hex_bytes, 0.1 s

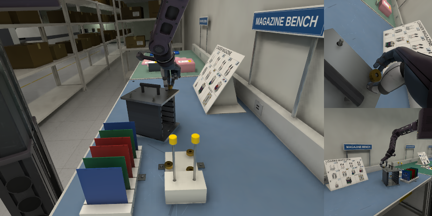R 13 232 691, 1 100 0, 35 0 94, 32, tips 13 17 105, 20 62 105, 6 62 105, -8 34 56, -18 33 49. Base. Camera 415, -2 43 90, 100 6 0

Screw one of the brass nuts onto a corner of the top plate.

8008008007FC7F8551992800800800800800800800800800800800800800800800800800800
